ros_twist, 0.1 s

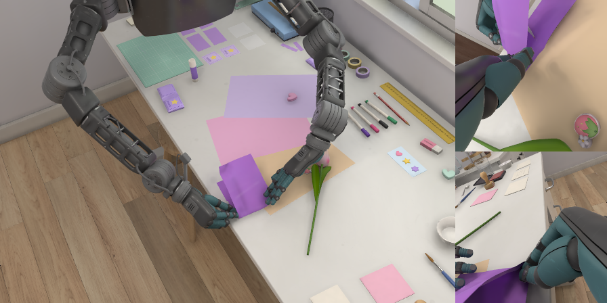R 683 -73 751, 4 81 -58, 100 -7 -4, 0, tips 17 41 125, 17 52 126, 6 43 68, -10 41 61. L 669 124 740, 31 0 -95, -9 100 -3, 28, tips 55 -104 74, 27 -144 97, 4 -150 106, -18 -145 98. Base. Camera 1622 -254 1953, -69 14 -71, 30 95 -11

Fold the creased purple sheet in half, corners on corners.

right_twist: {linear: {x: 0.000, y: 0.000, z: 0.000}, angular: {x: 0.00, y: 0.00, z: 0.00}}
right_gripper: {position: 0.000}
right_thumb: {thumb_x: 0.000, thumb_y: 0.000, thumb_z: 0.000}
right_index: {index_x: 0.000, index_y: 0.000, index_z: 0.000}
right_middle: {middle_x: 0.000, middle_y: 0.000, middle_z: 0.000}
right_ring: {ring_x: 0.000, ring_y: 0.000, ring_z: 0.000}
left_twist: {linear: {x: 0.001, y: 0.002, z: -0.036}, angular: {x: 0.00, y: 0.00, z: 0.00}}
left_gripper: {position: 0.028}
left_thumb: {thumb_x: 0.000, thumb_y: 0.000, thumb_z: 0.000}
left_index: {index_x: 0.000, index_y: 0.000, index_z: 0.000}
left_middle: {middle_x: 0.000, middle_y: 0.000, middle_z: 0.000}
left_ring: {ring_x: 0.000, ring_y: 0.000, ring_z: 0.000}
cmd_vel: {linear: {x: 0.000, y: 0.000}, angular: {z: 0.00}}
